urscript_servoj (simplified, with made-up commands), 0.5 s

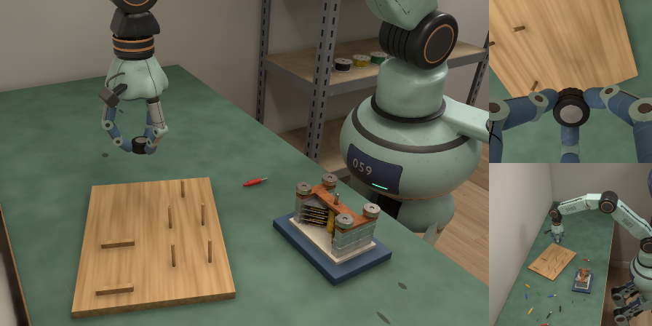R joints 14 33 73 3 64 70, 559 -141 132, 1 0 -100, 8 -100 0, 26, tips 0 -20 146, 19 11 146, -18 10 146. Torso joints 223. Base. Camera 890 457 497, -59 -62 -52, -74 67 3
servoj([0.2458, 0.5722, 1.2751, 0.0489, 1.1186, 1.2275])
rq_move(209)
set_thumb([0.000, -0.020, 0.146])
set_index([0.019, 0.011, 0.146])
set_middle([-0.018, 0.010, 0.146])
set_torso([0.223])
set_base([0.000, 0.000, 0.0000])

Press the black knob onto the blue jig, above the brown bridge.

servoj([0.0300, 0.3245, 1.7013, 0.0098, 0.9407, 1.4551])
rq_move(235)
set_thumb([0.000, -0.003, 0.137])
set_index([-0.004, -0.002, 0.132])
set_middle([0.005, -0.003, 0.132])
